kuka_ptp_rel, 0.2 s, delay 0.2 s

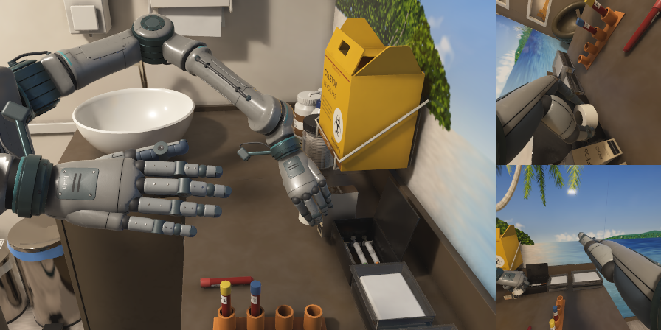R joints 146 75 49 136 47 37 -89, 506 -84 340, 33 68 -66, 93 -10 36, 26, tips 55 103 75, 27 140 92, 4 149 97, -17 141 93, -39 120 81. L joints 115 56 47 89 -50 -31 -55, 648 263 100, 40 19 -90, -40 92 1, 36, tips 17 -8 124, 21 -60 122, 5 -59 124, -12 -51 120, -28 -53 107. Torso joints 783. Camera 734 -501 644, -24 84 -49, 96 28 0

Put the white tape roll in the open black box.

R: PTP_REL {A1 0.04, A2 0.05, A3 0.01, A4 0.07, A5 -0.01, A6 0.06, A7 -0.02}
R: GRIP(26.2)
R: SET_middle({middle_x 0.0, middle_y 1.1, middle_z -0.9})
L: PTP_REL {A1 -5.95, A2 -5.50, A3 5.35, A4 -11.52, A5 6.09, A6 -4.07, A7 -6.09}
L: GRIP(21.3)
